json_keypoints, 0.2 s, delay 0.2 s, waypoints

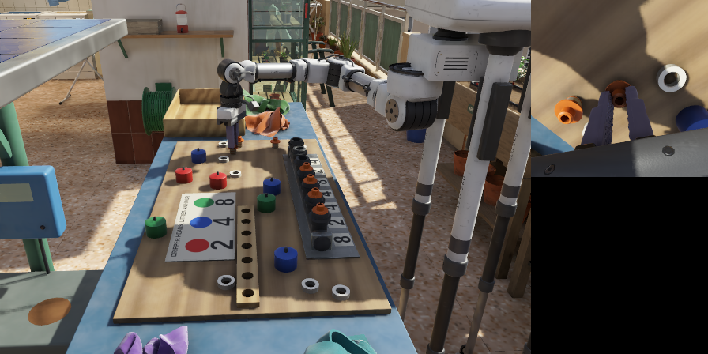R 722 -195 51, 0 0 -100, 35 94 0, 16. Base. Camera 576 1125 548, 3 -91 -42, -100 -3 0
{"arm": {"points": [721.9, -194.6, 171.3, 716.0, -211.9, 51.4, 728.4, -178.2, 51.3]}, "base": [0.0, 0.0, 0.000]}

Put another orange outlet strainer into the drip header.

{"arm": {"points": [696.9, -169.3, 195.9, 692.0, -183.8, 76.0, 702.3, -155.7, 75.9]}, "base": [-0.7, -0.1, 0.000]}
